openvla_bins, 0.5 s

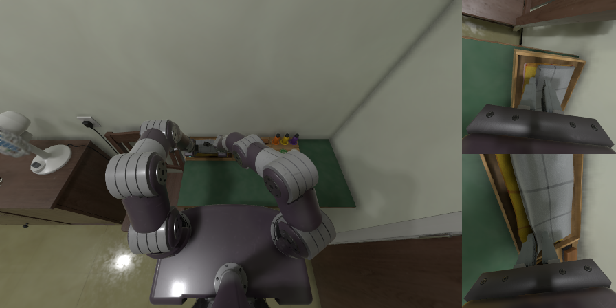R -45 -18 958, 0 14 99, 1 -99 14, 16. L -223 -19 957, 0 15 99, 0 -99 15, 16. Base. Head 0 58. Camera 848, 0 -53 -85

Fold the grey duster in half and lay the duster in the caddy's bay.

128 130 115 128 128 128 44 128 131 116 128 128 128 44 128 128 128 128 128
